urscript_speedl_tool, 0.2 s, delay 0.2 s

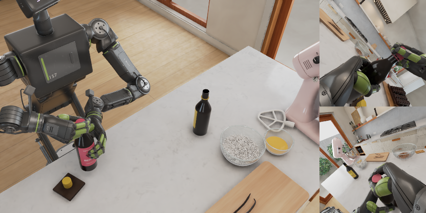R -238 772 687, 55 50 66, 77 0 -64, 0, tips 18 48 118, 23 55 123, 7 53 121, -10 46 59, -22 42 51. L -258 878 659, -48 -2 -87, -87 3 48, 52, tips 14 -17 124, 20 -84 125, 3 -83 125, -12 -84 121, -28 -85 109. Camera 1044, 1 71 70, 100 -1 0

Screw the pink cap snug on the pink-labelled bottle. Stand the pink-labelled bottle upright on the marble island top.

speedl(in_tool([0.000, 0.005, 0.000, -0.17, -0.02, 0.11]), a=5) # right
rq_move(255) # right
set_thumb([0.000, 0.000, 0.000]) # right
set_index([0.000, 0.000, 0.000]) # right
set_middle([0.000, 0.000, 0.000]) # right
set_ring([0.000, 0.000, 0.000]) # right
set_little([0.000, 0.000, 0.000]) # right
speedl(in_tool([0.000, 0.000, 0.000, 0.00, 0.00, 0.00]), a=5) # left
rq_move(157) # left
set_thumb([0.000, 0.000, 0.000]) # left
set_index([0.000, 0.000, 0.000]) # left
set_middle([0.000, 0.000, 0.000]) # left
set_ring([0.000, 0.000, 0.000]) # left
set_little([0.000, 0.000, 0.000]) # left
